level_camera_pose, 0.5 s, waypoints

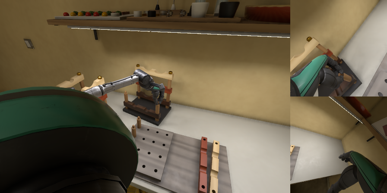R 429 194 93, 0 100 0, 82 0 57, 96, tips 15 -12 123, 21 106 124, 4 106 125, -13 107 122, -28 104 102. L 69 456 641, 2 100 3, -69 4 -72, 4, tips 15 -34 124, 23 -52 125, 6 -54 125, -10 -41 59, -22 -41 54. Base. Head 56 33. Camera 617, -1 55 84, 100 1 0
R607548273500600500582500557096t500500500i500500500m500500500r500500500l500500500 L517614410502600503431504428004t500500500i500500500m500500500r500500500l500500500 B500500500 E500500

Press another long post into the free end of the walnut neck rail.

L517621410502600503431504428000t501494498i499502499m500504498l500501500
